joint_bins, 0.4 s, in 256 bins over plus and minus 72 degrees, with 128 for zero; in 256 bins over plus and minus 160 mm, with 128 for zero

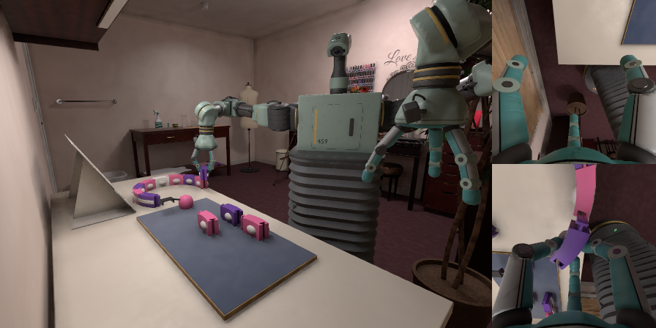R joints 79 128 -81 137 -119 101 37, 133 -519 106, 3 -5 -100, -53 85 -6, 28, tips 0 -28 147, 15 11 144, -16 11 144. L joints 111 27 -97 81 -111 117 -75, 546 145 232, 0 0 -100, 0 -100 0, 142, tips 0 82 147, 71 -41 147, -71 -41 147. Torso joints 256. Base. Camera 1026 6 356, -91 -35 -22, -35 94 -2

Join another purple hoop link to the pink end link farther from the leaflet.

128 129 127 128 128 127 127 22 128 128 128 128 128 128 128 128 128 128 128 128 128 128 128 128 255 128 128 128 128 128 128 128 128 128 128 128 128 128
